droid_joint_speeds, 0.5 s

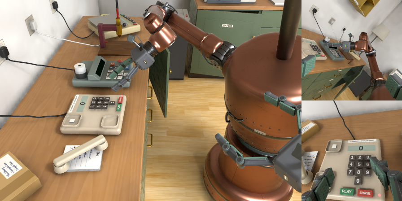R joints -12 107 60 125 -111 83 70, 630 -423 874, 71 -32 -63, -42 -91 0, 80. L joints 75 43 5 88 -53 88 -13, 612 115 1048, -19 -98 -7, -89 14 43, 138. Torso joints 77. Camera 1030 290 1419, -50 -60 -63, -77 64 0

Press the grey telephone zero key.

done
